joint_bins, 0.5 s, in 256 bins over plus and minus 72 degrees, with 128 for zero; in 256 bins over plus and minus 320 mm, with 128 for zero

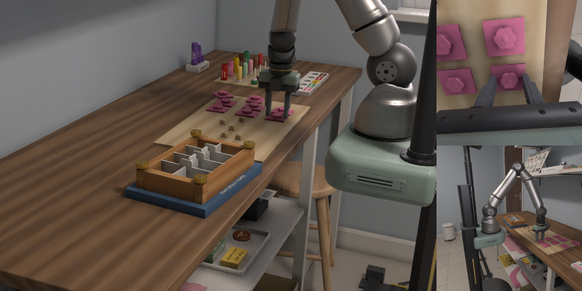R joints 4 32 -31 129 37 28 24, 374 -199 28, 0 0 -100, -100 -3 0, 42. Torso joints 503. Base. Camera -174 1616 639, 35 -87 -36, -92 -39 4

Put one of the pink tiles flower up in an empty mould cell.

128 128 128 128 128 128 128 1 128 128 128 128
